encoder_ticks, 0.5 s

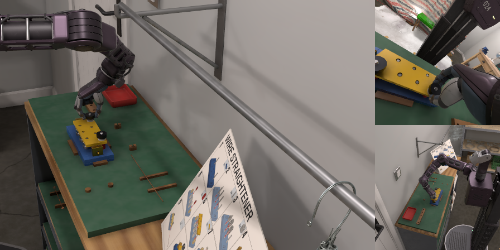R joints 96 27 -129 83 138 -72 -125, 421 -110 85, 0 0 -100, -93 36 0, 21, tips 12 24 104, 20 58 105, 6 57 104, -8 34 53, -17 33 48. Torso joints 674. Base. Camera -47 -1505 841, 44 76 -47, 87 -48 3
3138,2354,579,2995,3616,1230,624,21,12,24,104,20,58,105,6,57,104,-8,34,53,-17,33,48,674,0,0,2048

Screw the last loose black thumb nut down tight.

3174,2558,547,3236,3538,1696,1245,6,15,41,98,19,49,102,4,49,102,-8,34,49,-17,33,44,675,0,0,2048
